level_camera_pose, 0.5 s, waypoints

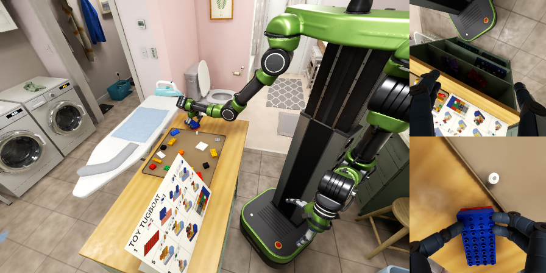R -125 848 1135, 2 100 0, -79 2 -61, 44, tips 0 -31 129, 12 30 131, -12 30 131. L 298 716 325, -24 92 31, -6 31 -95, 126, tips 0 75 145, 12 -74 147, -12 -74 147. Base. Camera 880, -4 65 76, 100 6 0
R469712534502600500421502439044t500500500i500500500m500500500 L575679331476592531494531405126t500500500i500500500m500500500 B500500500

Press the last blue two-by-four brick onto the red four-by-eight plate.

R469717533502600500421502439029t500516493i500488496m500488496
